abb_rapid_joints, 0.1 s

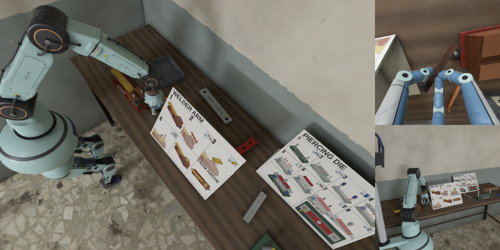R joints 24 30 98 5 45 -82, 452 -210 55, -1 1 -100, 59 81 0, 7, tips 0 -17 146, 5 7 143, -6 7 142. Torso joints 262. Base. Camera 213 -737 930, 32 36 -88, 81 -59 6
MoveAbsJ [24.3,30.0,98.2,5.5,44.6,-82.1], vmax, fine, tool0;
g_MoveTo 7.3;
Set_thumb [0.0,-17.3,145.8];
Set_index [5.3,6.9,142.6];
Set_middle [-5.6,7.0,142.4];
Set_torso [262.0];
Set_base [0.0,0.0,0.0];

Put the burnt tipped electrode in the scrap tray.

MoveAbsJ [22.7,29.3,94.1,5.4,49.1,-74.7], vmax, fine, tool0;
g_MoveTo 5.2;
Set_thumb [0.0,5.4,132.9];
Set_index [-11.2,-6.7,127.9];
Set_middle [11.9,-6.6,127.6];
Set_base [0.1,0.0,0.0];
